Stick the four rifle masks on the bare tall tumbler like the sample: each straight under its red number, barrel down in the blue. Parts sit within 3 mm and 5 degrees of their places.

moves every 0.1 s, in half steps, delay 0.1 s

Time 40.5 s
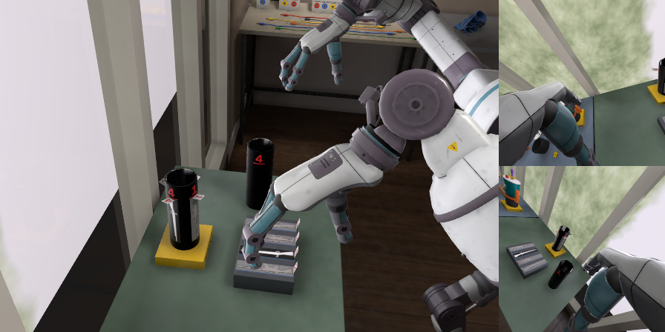C535 R545628528500600499404499473119t521486652i530630654m506630655e636608623 L519620371500600500597500526119t522514652i530370654m506370654e624625318

hold
Li499500500m500502500
Li497500500m500524498
Li494500500m500554482
Li493500499m502567454
Lm503550448
Lm502522462
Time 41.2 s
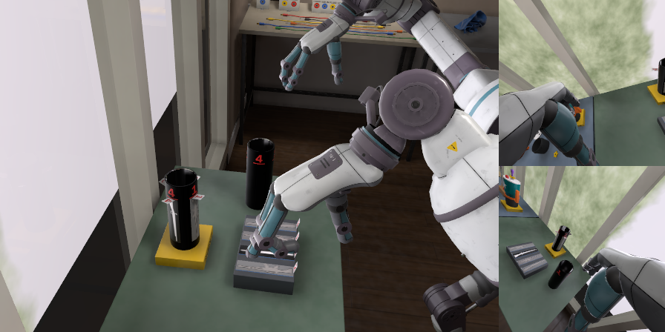C535 R545628528500600499404499473119t521486652i530630654m506630655e636608623 L519620371500600500597500526090t522514652i523373654m507434624e624625318

Lm501506484
Lm500502492
Lm500501494
R500494500 L500494500e495508503
R503482501e507476500 L501480502e483514511
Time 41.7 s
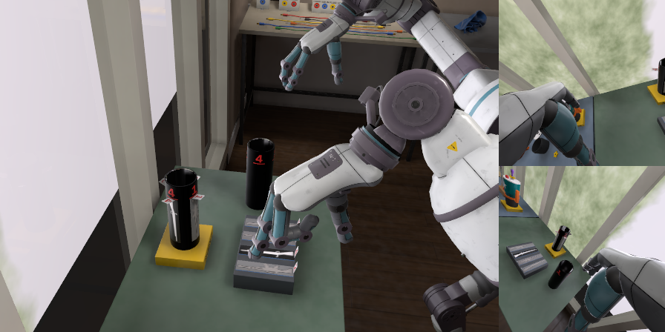C535 R545628528500600499404499473119t521486652i530630654m506630655e636608623 L519620371500600500597500526083t522514652i522375654m508446594e624625318

R503466501e512456500 L503464501e477510520
R503452501e515440498 L503450501e476500522
R500444500e516434495 L502442499498500501500e475492528
R500452500e512444497 L500452500e481486522
R500460500e511452498 L498462501e487482518
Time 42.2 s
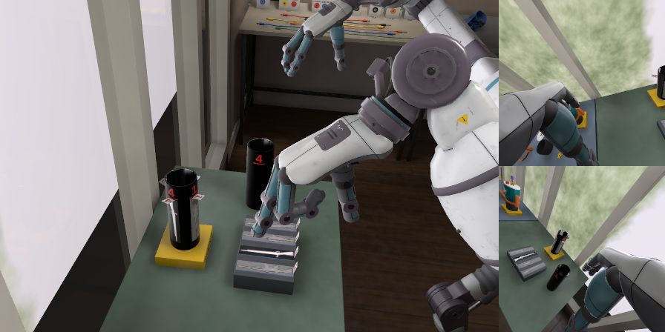C535 R545617528499600500404499473119t521486652i530630654m506630655e639596622 L519608371499600500597501526083t522514652i522375654m508446593e618625323

R498466501e509458499 L498466501e491482515
R500466500e507458500 L498466501e491482515
R500462500499500503500e507454500 L500462500e491480515
R500458500e509446499 L499458498e490478518
R500456500500500500500e509442496 L500456500e487478520
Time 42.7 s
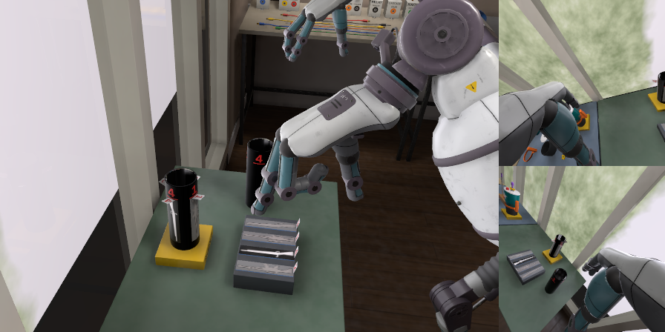C535 R545607528499600499404499473119t521486652i530630654m506630655e641584622 L519598371499600500597501526083t522514652i522375654m508446593e615621328

R497460499e507446496 L498462501e486482523
R497474499e503456498 L497478499e489494519
R497490499e501476502 Le487508518
L497502499
hold
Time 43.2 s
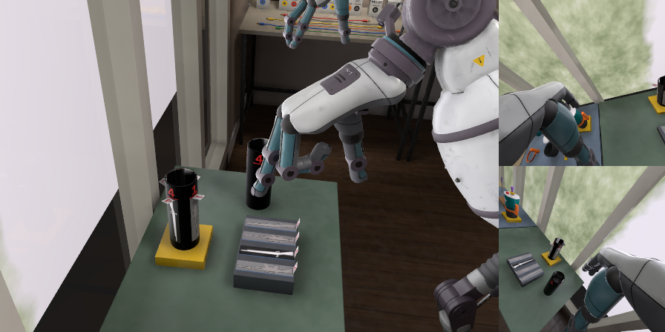C535 R545601528499600499404499473119t521486652i530630654m506630655e643572621 L518592371500600500597500526083t522514652i522375654m508446593e612619333

R500498500500500500500
hold
hold
R499500503
R497502507
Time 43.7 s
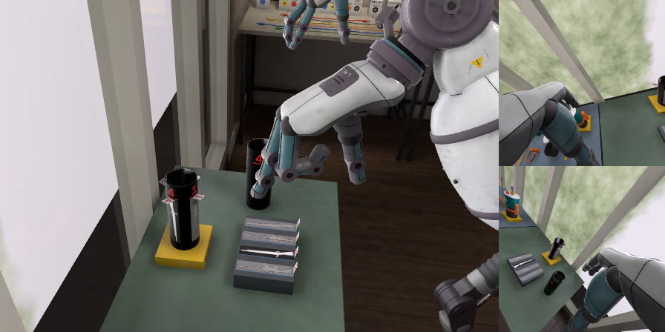C535 R545600528499600499404499473119t521486652i530630654m506630655e643572621 L519592371500600500597501526083t522514652i522375654m508446593e612619333

R495506515500502500500
R491510523498504501500
R488516529496506500500
R487522535496506500500e502542515
R484528539497506499500
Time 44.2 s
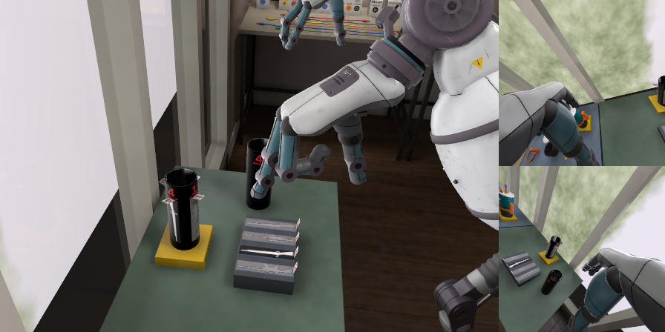C535 R543603533499600497403499476119t521486652i530630654m506630655e643577624 L519592371499600500597501526083t522514652i522375654m508446593e612618333

R481534541497508499500
R478540540497508499500
R477546538497508499500
R474552533497506499500e483578511
R470558527496506498500e478580507
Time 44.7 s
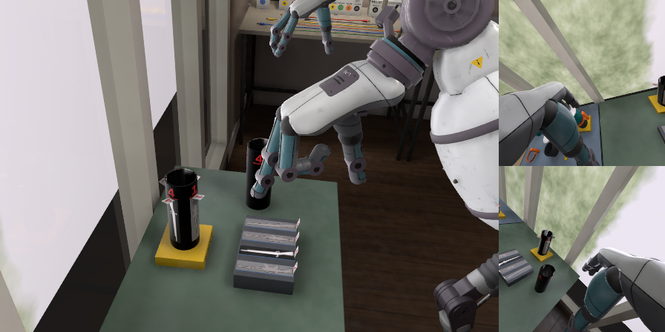C535 R537613543499600494402498483119t521486652i530630654m506630655e641594628 L518592371499600500597501526083t522514652i522375654m508446593e612619333

R469562518496504498500e472580501
R468564506498504497500e469584496
R468564494499502498500e459584491
R466566484501500497500e450584482
R463564472
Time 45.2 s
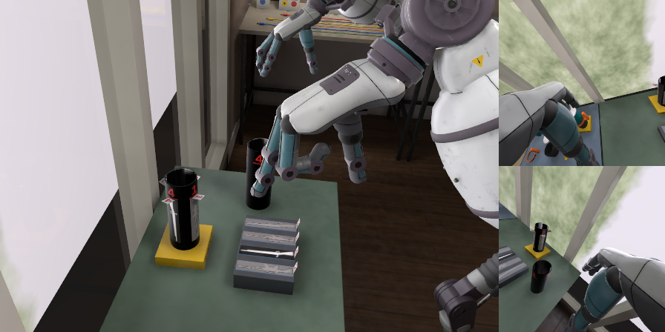C535 R529629545501600491401500486119t521486652i530630654m506630655e633616627 L519592371499600500597501526083t522514652i522375654m508446593e612618333

R461558461502498499500e440578469
R464556452502496499500e439570463
R466546443502494499500e439562461
R468540435504494500500e436554456
R470536431506494501500e438548454
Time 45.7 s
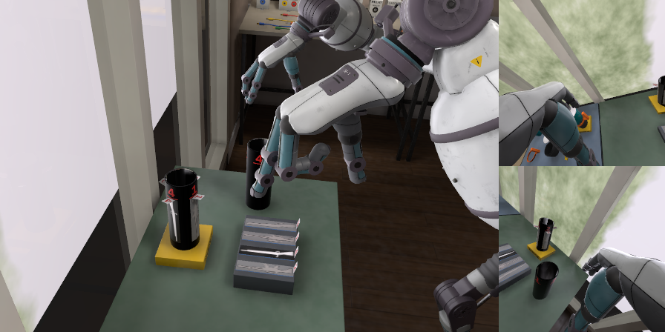C535 R519643533503600492402502482119t521486652i530630654m506630655e617636619 L518592371500600500597501526083t522514652i522375654m508446593e612618333

R472528430506494501500e439538453
R476522432504492502500e445532455
R480516435505492504500e450524456
R483514440505494504500e455518460
R487508447505496504500e460512464
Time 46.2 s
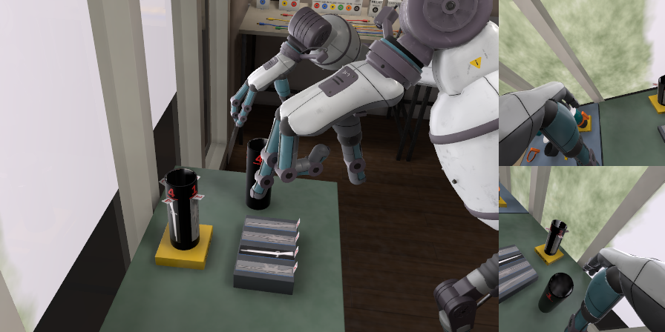C535 R513650515502600497403501476119t521486652i530630654m506630655e602646606 L518592371500600500597500526083t522514652i522375654m508446593e612618333

R490506454504496502500e469512470
R492502465504496502500e474506474
R494502475e481504481
R498502485501498502500
R498500494
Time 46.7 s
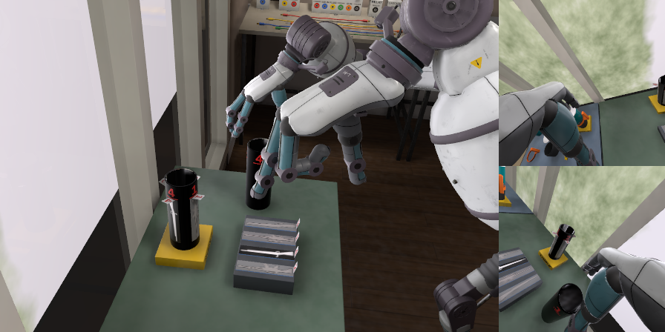C535 R510651506500600500404500474119t521486652i530630654m506630655e594648598 L518592371500600500597500526083t522514652i522375654m508446593e612619333

hold
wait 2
Rt500502501i500498501m500497500 Lt500498501i499503501
Rt500505501i500495501m500495500 Lt500494501i499507500
Rt500504501i500496501m500495500 Lt500491501i500509500
Rt500504501i500499500m500499500 Lt500489501i500510500
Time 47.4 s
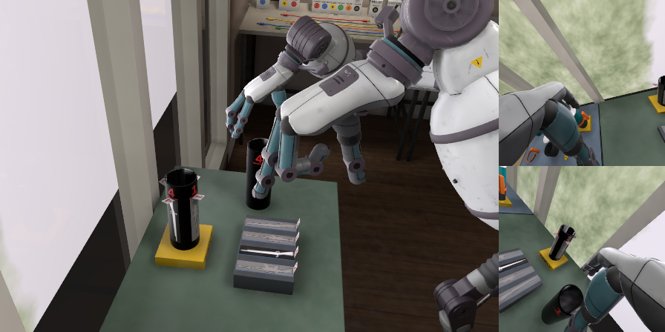C535 R510651505500600500404500473116t522490653i530626655m506627654e593649598 L518592371500600500597501526077t522511652i521381655m508446593e612618333

Rt500501500i500499500m500498500 Lt500489501i500509500
Li500510500
Lt500496499i500511500
Lt500494499i500510500
Lt500491500i500510500
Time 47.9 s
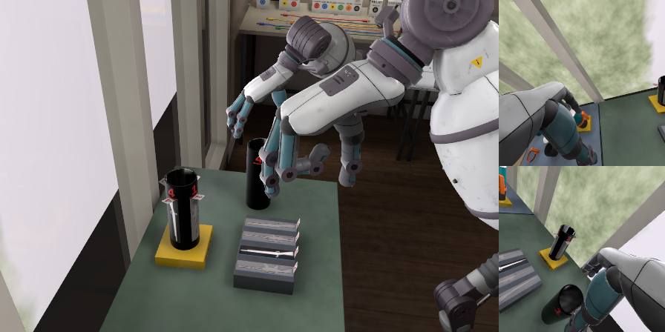C535 R510651505500600500404500473112t522492653i530624655m506624654e593649598 L518592371500600500597501526058t522498654i522394655m508446593e612618333

Lt499490500i500511500
Lt500490500i501511500
Lt500490500i501511500
Lt500491500i501511500
Lt500490500i501506500
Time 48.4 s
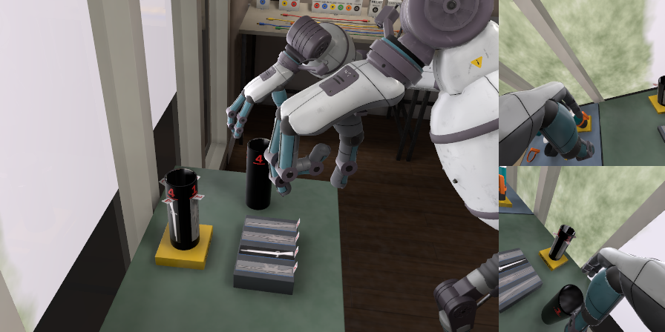C535 R510651506500600500404500473112t522492653i530624655m506624654e593649598 L518592371500600500597501526036t522484654i522410655m508446593e612618333

Lt500490500i501506500
Lt500489500i500503500
Lt500489500
Lt500497499i500504499m500499499
Lt500499500i500501500m500499500
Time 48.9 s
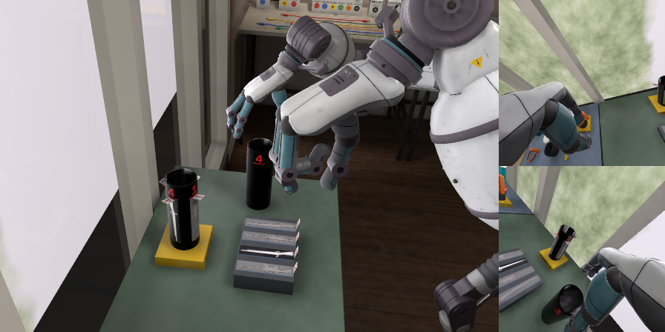C535 R510651506500600500404500473112t522492653i530624655m506624654e593649598 L518592371500600500597501526016t522469654i523419655m508446593e612618333

Lt500498500
Lt500496500i500502500
Lt500497500i500499500
hold
hold
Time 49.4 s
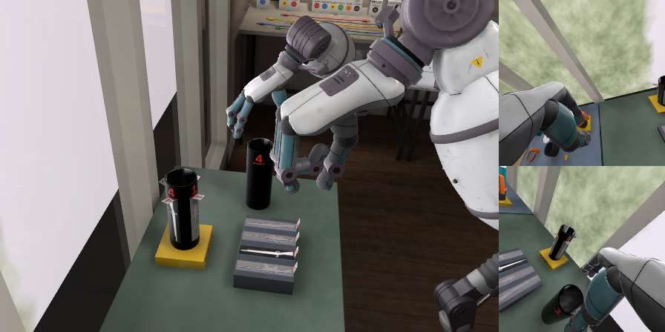C535 R510651506500600500404500473112t522492653i530624655m506624654e593649598 L518592371500600500597501526012t522465653i523421655m508445593e612618333

hold
L499502503499502498500
L500508507498506497500
L498514515494512494500
L498520523493518493500
R500500500 L498526530489524490500
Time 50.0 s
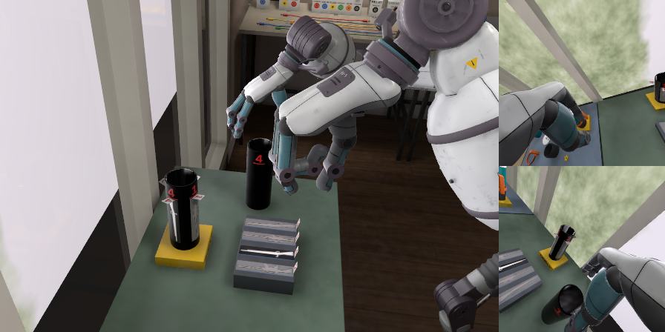C535 R510651505500600500404500473112t522492653i530624655m506624654e593649598 L519593372502600498598499522012t522465653i523419655m508445593e611619334

L499532532488530489500
L499536539487536487500e492500510
L499542543484540486500e492498510
L500546548483544485500e490500514
L500552552482550483500e486504519
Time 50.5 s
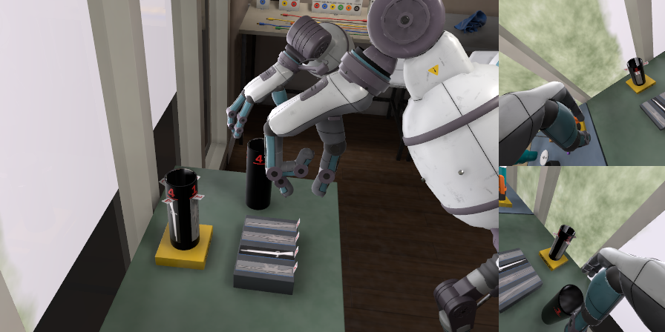C535 R510651505500600500404500473112t522492653i530624655m506624654e593648598 L518602381510598484599489494012t522465653i523419655m508445593e609619337

L502556556483554480500e487504518
L505560556483558480500e486504519
L505560556483562480500e483504522
L504564559485566481500e485506521
L506566561485570481500e483506525
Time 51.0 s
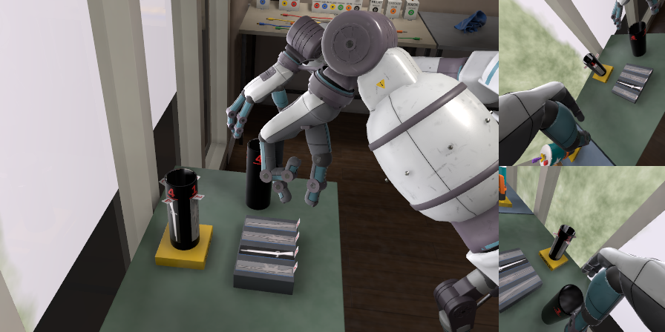C535 R510651505500600500404500473112t522492653i530624655m506624654e593648598 L519617394512592461581469450012t522465653i523419655m508445593e605620342

L508568561487572480500e483506525
L510570560489572479500e485504524
L510572560492572479500e486506523
L510570560494574480500e484506527
L513570561497574481500e484506527
